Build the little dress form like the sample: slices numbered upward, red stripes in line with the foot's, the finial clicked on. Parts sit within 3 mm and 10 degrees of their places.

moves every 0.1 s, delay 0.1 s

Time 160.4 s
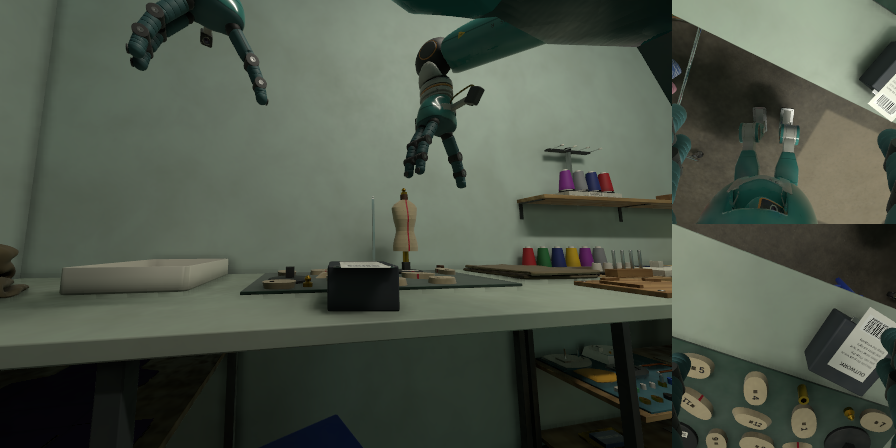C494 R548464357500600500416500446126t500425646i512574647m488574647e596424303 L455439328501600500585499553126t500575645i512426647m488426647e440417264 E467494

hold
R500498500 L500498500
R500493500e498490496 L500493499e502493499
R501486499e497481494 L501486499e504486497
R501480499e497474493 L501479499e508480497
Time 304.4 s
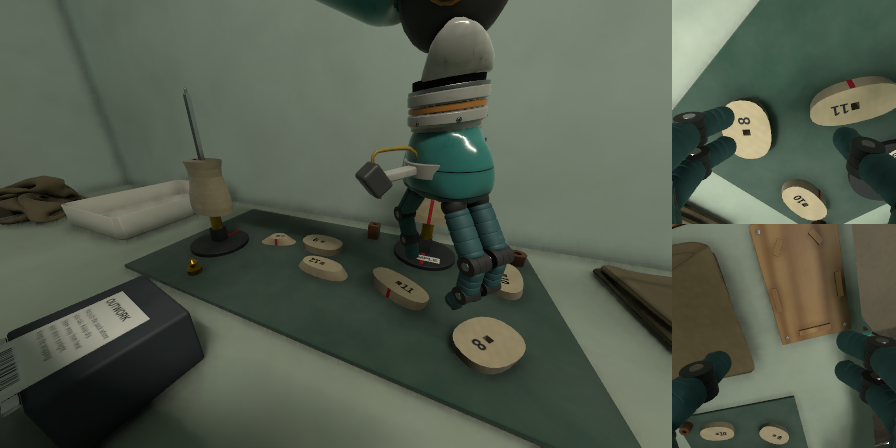C524 R616491235500600500442500419072t500454646i512544646m488544646e614444161 L532541304515599503467502594067t500543645i512458647m488459647e461452323 E530524

L521520487500493498500
L511509493
hold
hold
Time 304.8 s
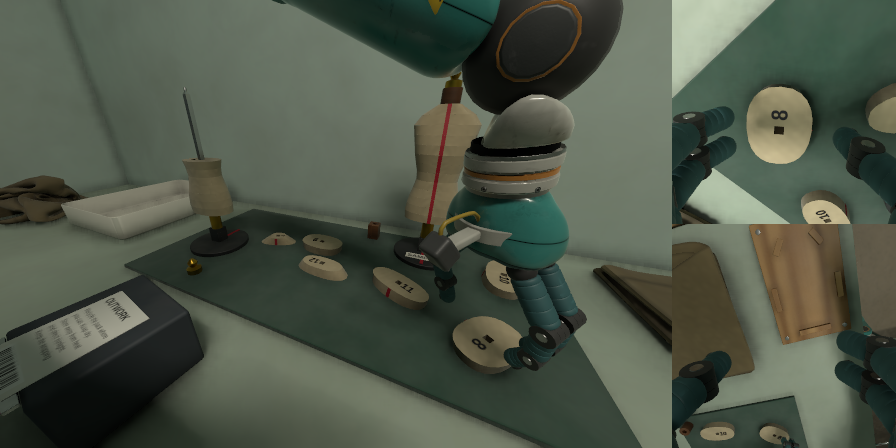C524 R616491235500600500442500419072t500454646i512544646m488544646e614444161 L539548299516599504460503591067t500543645i512458647m488459647e468456322 E530524

hold
hold
L503507500501500500500
L506515500
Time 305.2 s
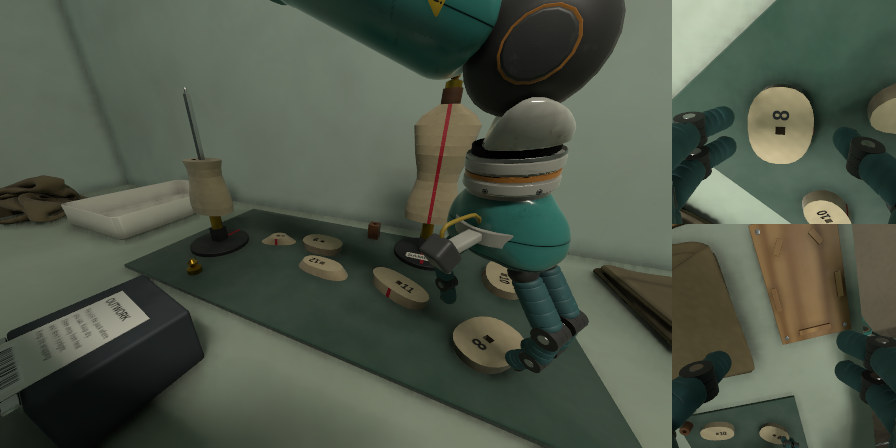C524 R616491235500600500442500419072t500454646i512544646m488544646e614444161 L539548299517598505460503592067t500543645i512458647m488459647e468457322 E530524

L506518500
L504516500501500500500
L503513501
L502511500t500496500i500504500m500504500
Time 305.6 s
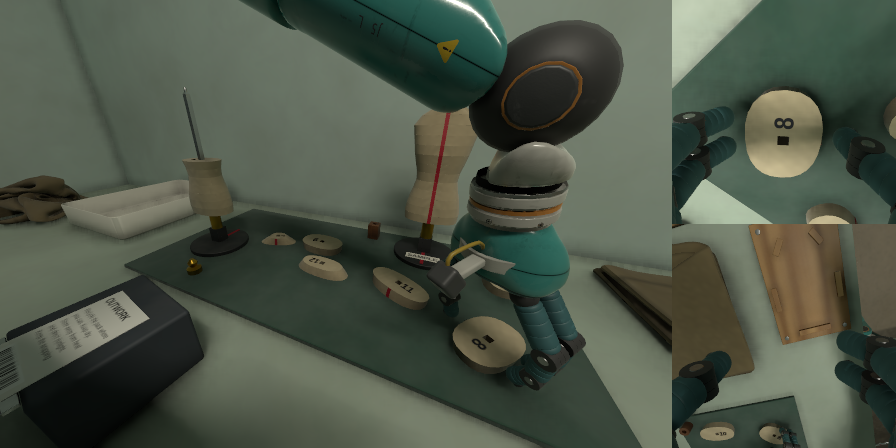C524 R616491235500600500442500419072t500454646i512544646m488544646e614444161 L542555299516598506460501591067t500543645i512458647m488459647e471462321 E530524

L501507500t500495500i500505500m500505500
Lt500495500m500505500
Lt500495500i500505500m500505500
Lt500495500i500505500m500505500
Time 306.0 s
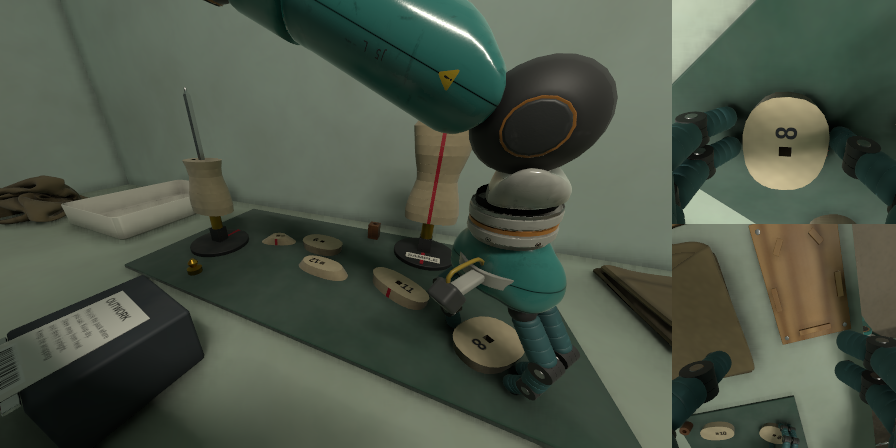C524 R616491235500600500442500419072t500454646i512544646m488544646e614444161 L542557299517598506460501592060t500539645i512460647m488463647e472463321 E530524

Lt500499500m500505500
Lt500501500m500500499
Li500505500
R500500500 Lm500499500
